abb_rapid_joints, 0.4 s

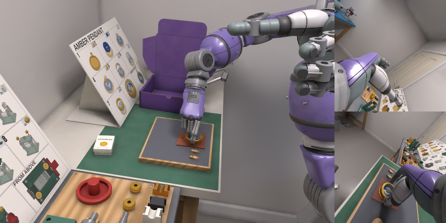R joints 75 49 -81 96 94 -50 -42, 444 -120 38, 0 -1 -100, 20 98 -1, 30, tips 15 16 125, 16 77 125, 6 45 62, -10 43 56. L joints 48 12 -8 139 -56 -98 102, 434 349 458, 93 36 -2, 36 -93 -3, 96, tips 15 12 123, 21 -106 124, 4 -106 125, -13 -107 122. Torso joints 512. Base. Camera 536 660 540, -1 -88 -48, -100 -1 5
T_ROB_R: MoveAbsJ [74.5,49.1,-80.7,95.6,93.8,-49.6,-42.4], vmax, fine, tool0;
T_ROB_R: g_MoveTo 30.1;
T_ROB_R: Set_thumb [14.9,15.9,124.7];
T_ROB_R: Set_index [15.6,77.1,125.1];
T_ROB_R: Set_middle [6.4,44.8,62.5];
T_ROB_R: Set_ring [-10.0,43.0,55.5];
T_ROB_L: MoveAbsJ [48.3,12.2,-8.4,139.2,-56.2,-98.1,101.9], vmax, fine, tool0;
T_ROB_L: g_MoveTo 96.0;
T_ROB_L: Set_thumb [15.0,12.0,123.1];
T_ROB_L: Set_index [21.1,-105.6,124.2];
T_ROB_L: Set_middle [4.0,-106.2,125.3];
T_ROB_L: Set_ring [-12.6,-106.9,121.5];
Set_torso [512.2];
Set_base [0.0,0.0,0.0];

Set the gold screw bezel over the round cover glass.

T_ROB_R: MoveAbsJ [65.9,52.5,-75.5,111.4,48.8,-48.8,24.4], vmax, fine, tool0;
T_ROB_R: g_MoveTo 15.2;
T_ROB_R: Set_thumb [16.0,27.6,123.3];
T_ROB_R: Set_index [16.4,64.8,123.3];
T_ROB_R: Set_ring [-9.9,42.2,56.1];
T_ROB_L: MoveAbsJ [48.6,12.1,-8.4,139.2,-56.3,-98.2,101.8], vmax, fine, tool0;
Set_base [0.1,0.0,0.0];
